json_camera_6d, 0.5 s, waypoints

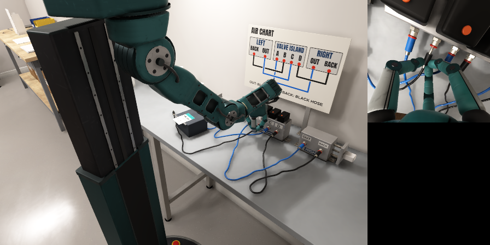R 325 27 1110, 18 78 61, 58 42 -70, 4, tips 0 -19 150, 6 3 152, -5 3 150. Base. Camera 1575, -7 -83 -55
{"arm": {"position": [0.325, 0.027, 1.110], "rotation": [0.795, -0.475, 0.377, 0.580, 0.416, -0.700], "gripper": 0.004, "thumb": [0.000, -0.019, 0.150], "index": [0.006, 0.003, 0.152], "middle": [-0.005, 0.003, 0.150]}, "base": [0.000, 0.000, 0.000]}

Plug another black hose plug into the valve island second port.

{"arm": {"position": [0.328, 0.025, 1.113], "rotation": [0.795, -0.476, 0.377, 0.581, 0.416, -0.699], "gripper": 0.023, "thumb": [0.000, 0.005, 0.136], "index": [-0.026, -0.015, 0.122], "middle": [0.025, -0.014, 0.123]}, "base": [0.000, 0.000, 0.001]}
